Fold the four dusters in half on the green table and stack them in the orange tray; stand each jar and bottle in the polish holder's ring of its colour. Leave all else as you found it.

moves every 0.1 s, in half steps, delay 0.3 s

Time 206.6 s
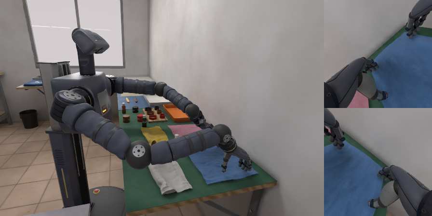C519 R579621403501600504595497531076t515502624i521592625m504592625r487592622l472594607e481585370 L566621449503600496401503486076t515499624i521408625m504408625r488407622l473409608e497561516

R498514500 L494516498
R498510500 L496512500
R498508502 L498508500
R500506502 L500506500e502496496
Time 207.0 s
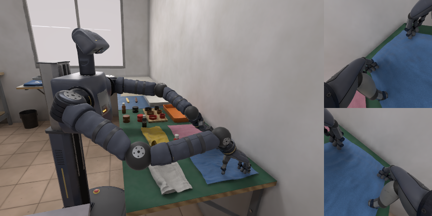C519 R579625403500600505595498531076t515502624i521592625m504592625r487592622l472594607e480586370 L564625449502600496401501486076t515499624i521408625m504408625r488407622l473409608e497563516

R500504500
L500502500
hold
hold
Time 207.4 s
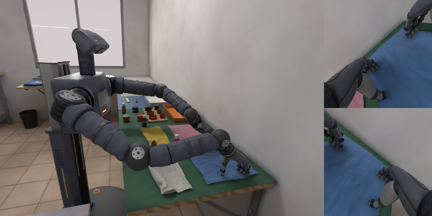C519 R579627404501600505595498531076t515502624i521592625m504592625r487592622l472594607e480587370 L564627449502600496401501486076t515499624i521408625m504408625r488407622l473409608e497563516

Lt501500500
Lm501499500
Rt500505500i500495500m500495500r500496500l500490502 Lt501495500i500506500m500505500r500505500l499505501
Ll499505501
Rt500505500i500495500r500496500l500491501 L500504500t500494500r500505500l499504500
Rt500505500i500495500m500495500r500496500l500494500 Lt500494500i500506500m500505500r500505500l500499499
Rt500505500i500495500m500495500r500496500l500495500 Lt500494500i500506500m500505500r500505500
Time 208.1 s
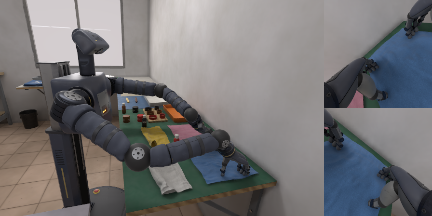C519 R578627404501600505595498531072t515504624i521590625m504590626r487591622l472589609e480587370 L564627449502600496401501486074t515498624i521410625m504409625r488410622l473413610e497563516

Rt500505500i500495500m500495500r500495500l500494500 Lt500494500m500505500r500505500l499495498
Rt500505500i500495500m500495500r500495500l500494500 Lt500494500i500505500m500505500r500505500l499492498
Rt500505500i500495500m500495500r500495500l500495500 Lt500493500i500505500m500505500r500505500
Ri500495500m500495500r500495500l500495500 Li500505500m500505500r500505500
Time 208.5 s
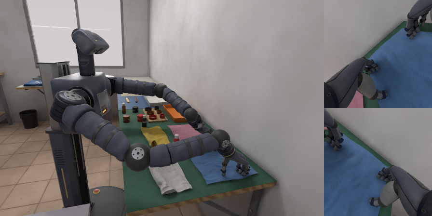C519 R578626403501600505595498531060t515509624i521583625m504584626r487586622l472580609e480587370 L564627449502600496401502487065t515495624i521418625m504412625r488416622l474418611e497563516

Rt500504500i500495500m500495500r500495500l501495500 L500506500t500493500i500505500m500501500r500505500
R500502500t500504500i500495500m500495500r500495500l501495500 Li500505500r500505500
Rt500504500i500495500m500494500r500494500l500495500 Li500505500r500505500
Rt500505500i500495500m500494500r500494500l500495500 Lt500494500i500505500r500505500
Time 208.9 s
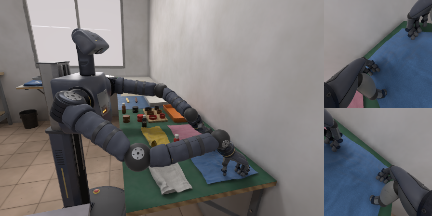C519 R578626403501600505595498531050t515514624i521577625m504579626r487580622l472573609e480587370 L564627449502600496401502487058t515491624i521423625m504414625r488422622l472410609e497563516

Rt500505500i500495500m500494500r500494500l500495500 Li500505500r500505500
Rt500505500i500495500m500494500r500494500l500495500 Li500505500m501500500r500505500
R502504502t500505500i500495500m500494500r500494500l500495500 Lt501494500i500505500r500505500
Rt500506500i500495500m500494500r500494500l500495500 Lt501498500i500505500r500505500
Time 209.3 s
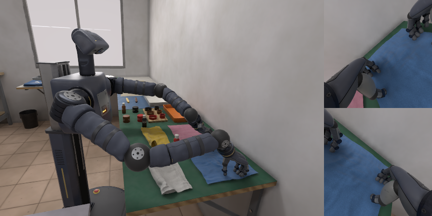C519 R578626403501600505595498531040t515517624i521571625m504572626r487573622l472567609e480587370 L564627449502600496401501486054t514490624i521429625m504413625r488428622l472410609e497563516

R502504500i500495500m500494500r500494500l500495500 Li500505500r500505500
Rt500507500i500495500m500494500r500494500l500495500 Li500505500r500505500
Rt500508500i500495500m500494500r500494500l500495500 L502508500i500505500r500505500
Rt500508499i500495500m500494499r500494500l500495500 Li500505500r500505500
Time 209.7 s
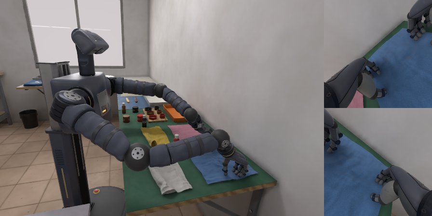C519 R578626404501600504595498531030t515520625i521565625m504565626r487565622l472561609e480587370 L564627449502600496401501486051t515490624i521435625m504413625r488434622l472410609e497563516

Rt500509499i500495500m500493499r500494500l500495500 Li500506499r500505500
R502506500t500509499i500494500m500494499r500494499l500495500 Li500507499m499500500r500505500
Ri500494500m500495500r500494499l501495500 Lt500490500i499506498m499502500r500494500
Rt500502500i500494500m500495500r500494500 Lt502472496i499513495m500507499r500491500l500501500
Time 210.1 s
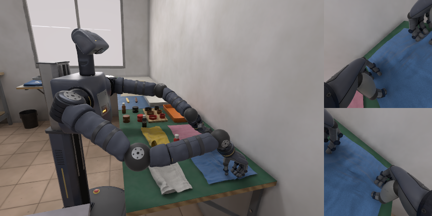C519 R578626404501600504595498531019t515525625i521559626m504558626r487558622l472555609e480587370 L564627449502600496401502486050t515491624i521439626m505413625r488440622l472410609e497563516

Ri500493499m500495500r500495500 Lt504456488i499518491m500513498l500502501
Ri500493499m500495500r500495500 Lt505452483i499520490m500515497r500498500
Rt501505499i500498499m500500499 Lt504468486i498516493m500515498r500505500l500503501
Rt502523493i499490496m500496497 Lt505475488i495518493m500513498r500507500l500502500
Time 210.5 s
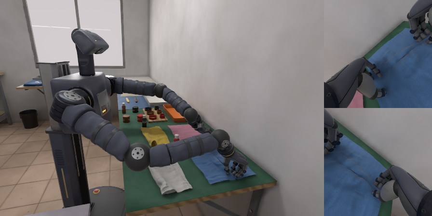C519 R578626404501600505595498531008t515530625i521553626m504552626r487551622l473549609e480587370 L564627449502600495401501487032t515480624i521450623m504416625r488435622l472411609e497563516

Rt505539484i498483492m501492495 Lt506478490i497522491m500510499r500509500l500501500
Rt507546475i497478488m501488494 Lt507476487i497523488m500508499r500509499
Ri497477487 Lt507483492m500506500r500508499l500501500
Lt508484492m500505500r500507497
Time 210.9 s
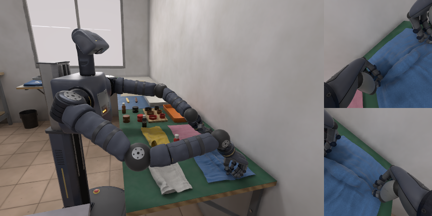C519 R578626404501600505595498531000t515533624i521547625m504549624r487547622l473549609e480587370 L564627449502600496401502487000t513453617i521454623m504433622r488439622l472414610e497563516

Rt506543475i497475486m501487493 Lt504517510i501492504m500496504r500503500
L500504500t504514509m500499503r500504500l500503499
Lt504512507m500500503
Rt507543475i497474486 Lt505504504m500501502r500504500l500503499
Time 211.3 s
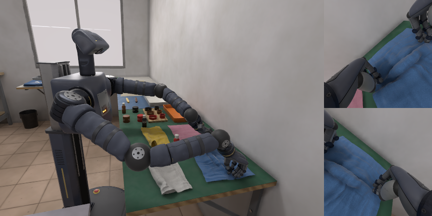C519 R579626404501600505595498531000t515536624i521549625m504549625r487547621l473549609e480587370 L564628449502600496401502487000t511448616i520461621m504439622r488447621l472415610e497563516

Lm500502502r500505500l500505500
R502502500 L500502500500500500500t505503503m500502501l500506500
Rm503486493 Lt505501502m500503501l500507500
Lt505501502m500504500l500506500
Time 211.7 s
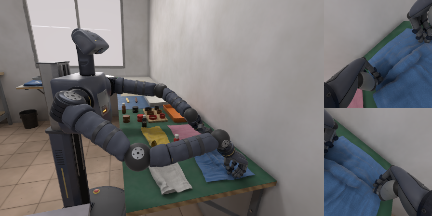C519 R578626404501600505595498531000t515536624i521550625m503549625r487547621l473549609e480587370 L564627449503600496401502487000t510453622i521455624m504440624r488451622l472419609e497563516

Rt507544474i496473485 Lm500504500l500506500
Lt505501502m500505500l500506500
R500502498 L500504500t505498500i500503499m500502499l500507500
R500498498t507540476i496475486 L500500500t507483492i498512495m500507497l500514500
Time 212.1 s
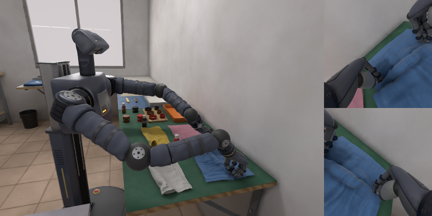C519 R579626404501600505595498531000t515536624i521550625m503548625r487547621l473549609e480587370 L564627449503600496401503487000t510452623i521453624m504441625r488453621l472426609e497563516

R500492498 L498496498t509465480i497520489m501513494l500520500
R500488500 L500490500t510460475i495522487m501515493
R500484502 L500484500t509464476i495518489
R500482502 L500482500t509466477i497518489
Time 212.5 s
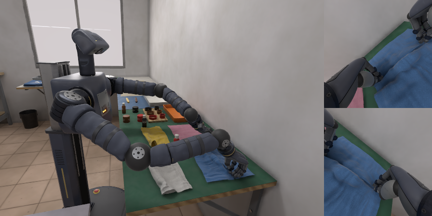C519 R579626404500600504595498531000t514542622i522548625m503548625r487547621l473549609e480587370 L564627449503600496401502487000t512449622i523456624m504441626r488453621l472438609e497563516

R500484500 L500484500
R500486500 L500488500t510467478
R500490500 L500490500t509471478i498515490r500496500l501496500
R500494500 Lt508478485i499511492m500513494
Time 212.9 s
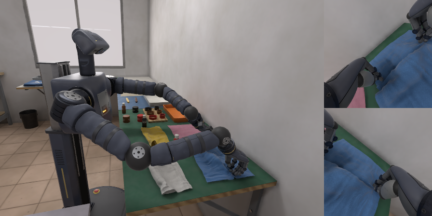C519 R579623404501600504595498531000t514542622i522548625m503548626r487547621l473549609e480586370 L564623449503600496401502486000t511445621i521458623m505440626r488453621l472451609e497561516

Lt506485492i500506495m499511496
Lt504493498i501500498m499508497
Lt504501502i503495500m500505499
Lt505503503i504495501m501503499r500499500l499499500
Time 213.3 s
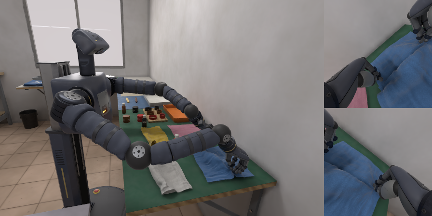C519 R579621404501600505595498531000t514542622i522548625m503548626r487547621l473549609e481585370 L564622449503600496401502486000t510445620i519459620m503440626r488450621l473448609e497561517

L500500498500498500500t502513505i504486504m500497500r499492501l498492501
Lt501524506i503475505m500488501r499482501l499486501
L500500498500498500500t500529505i503472503m499488501r500477501l500478500
L500500500500496498500t501527502i501479501m501487500r501484499
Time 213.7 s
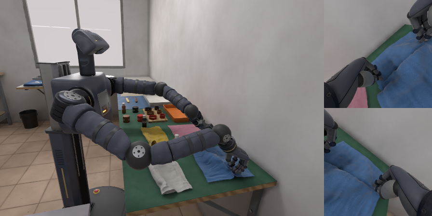C519 R579621404501600505595498531000t514542622i522548625m503548626r487547621l473549609e481585370 L564622449503600496401502486000t511447622i522455620m503440627r488448622l472445609e497561516

Lt501516499i499489500m501493499r501491499l501490499
L498502500502498500500m501496498l501496500
Lt502503499i498499501
L500502500500498500500t501501499i498500501m500500499
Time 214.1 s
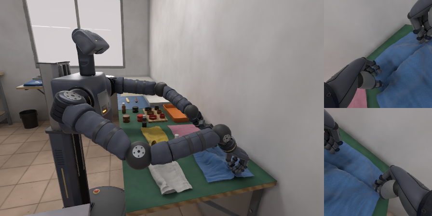C519 R579621404501600505595498531000t514542622i522548625m503548626r487547621l473549609e481585370 L564622449503600496401503484034t512476627i525428624m503427627r488427622l472425609e497561516

hold
L500502500t501500499m501501500
L500504500
L500504500i499500500
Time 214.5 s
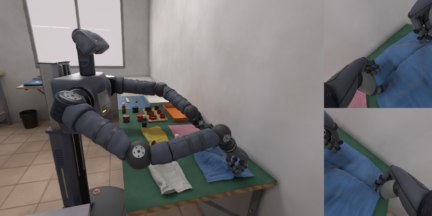C519 R579621404501600505595498531000t514542622i522548625m503548626r487547621l473549609e481585370 L564622449503600496402503483041t514481626i522425625m503424626r488425622l472423610e497561515

L498506500
L498508500
L498508500
L500508500
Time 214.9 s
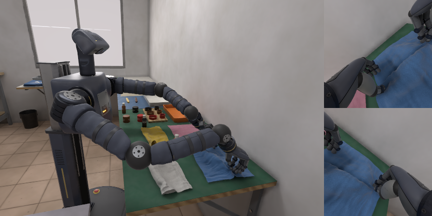C519 R579621404501600505595498531000t514542622i522548625m503548626r487547621l473549609e481585370 L564623449503600496402503483041t514480625i521425625m504425626r488425622l472423610e497562515

L500508500
L500508500
L498508500
L498508500
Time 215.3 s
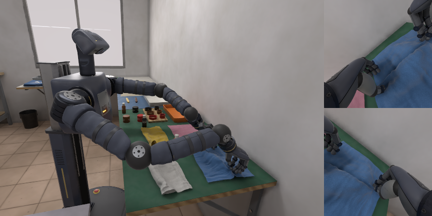C519 R579621404501600505595498531000t514542622i522548625m503548626r487547621l473549609e481585370 L564625449503600496402503483041t514481625i521425625m504425626r488425622l472423610e497563515

L500508500
L500508500
Lt501500499
hold
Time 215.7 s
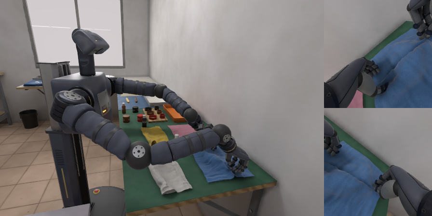C519 R579621404501600505595498531000t514542622i522548625m503548626r487547621l473549609e481585370 L564626449503600496402503483041t514481625i521425625m504425626r488425622l472423610e497564515

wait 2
Lt501496501i500504501m500506500r500505500l500503500
hold
Li500504500r500505500l500503500
Lt501495500i500506500m500506500r500505500l500504500
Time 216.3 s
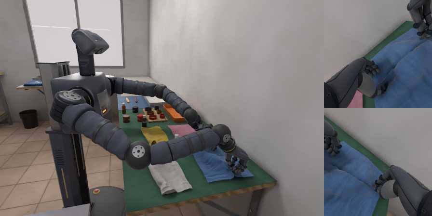C519 R578621404501600505595498531000t514542622i522548625m503548626r487547621l473549609e481585370 L564627449503600496402503483041t514481624i521426625m504426626r488426622l472423610e497564515

Lt501494500i500506500m500506500r500505500
Lm500506500r500505500l500504500
Lt501496500i500506500m500506500r500505500l500505500
Lt501498500i500506500m500506500r500505500l500505500
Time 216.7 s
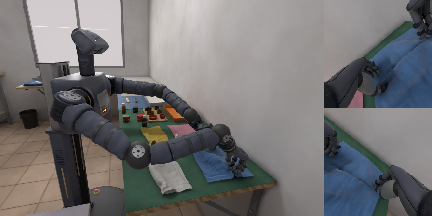C519 R578621404501600505595498531000t514542622i522548625m503548626r487547621l473549609e481585370 L564627448503600496402502483031t514479625i521433626m504434626r488433622l472428610e497564515

Lt501498499i500506499m500506499r500505500l500505500
Li500506499m500506499r500505500l500506500
Li500506500m500506500r500505500l500506500
Li500504500r500505500l500506500
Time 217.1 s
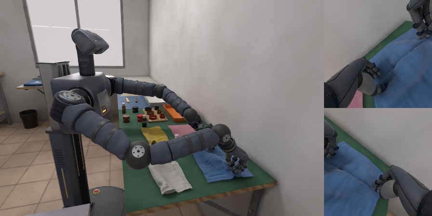C519 R578621404501600505595498531000t514542622i522548625m503548626r487547621l473549609e481585370 L564626448503600496402502483024t514479625i521439626m504441626r488439622l472434610e497564515

Li500504500m500505500r500505500l500506500
Li500505500m500506500r500505500l501506500
Lr500505500l501506500
Li500505499m500500499r500505500l501506499
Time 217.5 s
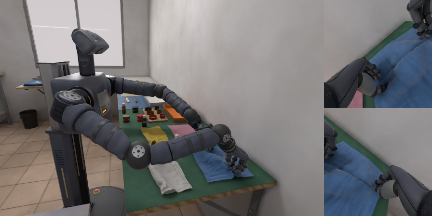C519 R578621404501600505595498531000t514542622i522548625m503548626r487547621l473549609e481585370 L564627448503600496402503483019t514480624i521445625m504446626r488445622l472441610e497564515

Lt500495500i500505499m500502499r500505500l500507499
Lt502478495i499510496m500507497
Lt504463486i498517491m501512494
Lt506456478i497522488m501516492
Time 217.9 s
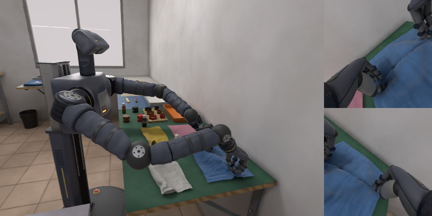C519 R579621404501600505595498531000t514542622i522548625m503548626r487547621l473549609e481585370 L564627448504600496402503483012t515476624i521451625m504448626r488451622l472450609e497564515

Lm501512494
hold
Lt505461478i496524486
Lt505460478
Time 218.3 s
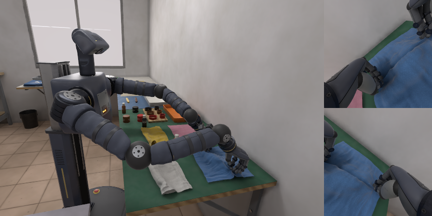C519 R578621404501600505595498531000t514542622i522548625m503548626r487547621l473549609e481585370 L564627448504600496402503483000t516466623i521453625m505455624r488453622l472452609e497564515

Lt505459478
hold
R500498500 L500500500i496524486
R500496500 L500494500
R502494500 L500488500
R500492500 L500482502
R498490500 L500480502t506461478e502484502
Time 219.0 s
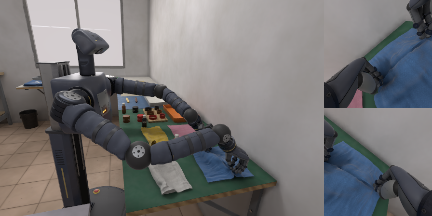C519 R578621404501600505595498531000t514542622i522548625m503548626r487547621l473549609e481585370 L564627448503600496402503483000t516465623i522452625m504455624r488453622l472452609e497564515

R500490500 L498480500e500482504
R500492500 L498480500
R500492500 L500482500
R500494500 L500484500
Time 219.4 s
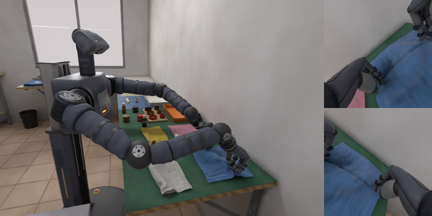C519 R579619404501600505595498531000t514542622i522548625m503548626r487547621l473549609e481584369 L564623449503600496402503483000t515463623i522452625m504455624r488453622l472452609e497561515

R500492500 L500484500
R498494500 L500484500
R500494500 L500488500
L500494500
